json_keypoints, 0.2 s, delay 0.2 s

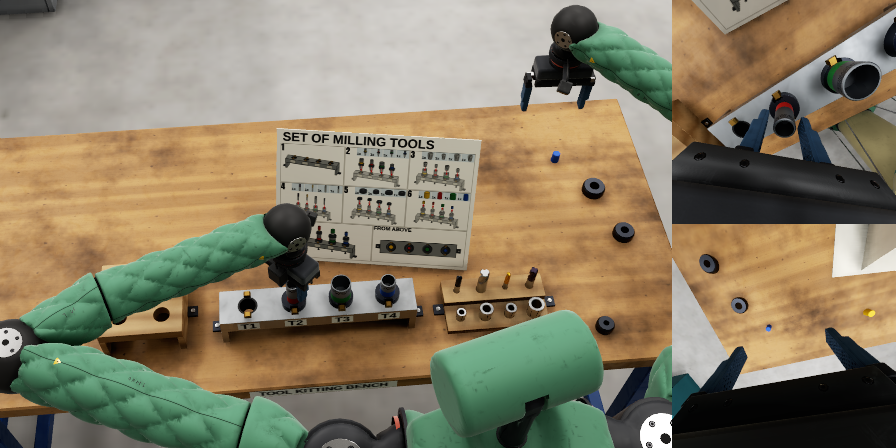R 851 -251 1061, 0 0 -100, 0 100 0, 110. L 502 314 940, 0 0 -100, -68 -73 0, 42. Base. Camera -387 272 2426, 57 -3 -82, -5 -100 0
{"right": {"points": [851.6, -250.3, 1181.1, 851.3, -315.5, 1061.2, 851.4, -185.5, 1060.9]}, "left": {"points": [501.3, 314.1, 1060.0, 480.6, 291.3, 940.0, 522.8, 336.1, 940.0]}, "base": [0.0, 0.0, 0.000]}

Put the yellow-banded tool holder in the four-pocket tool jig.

{"right": {"points": [851.1, -251.2, 1181.3, 851.0, -316.3, 1061.4, 851.1, -186.3, 1061.3]}, "left": {"points": [508.9, 340.2, 1115.3, 488.5, 311.7, 995.1, 530.4, 369.1, 995.4]}}
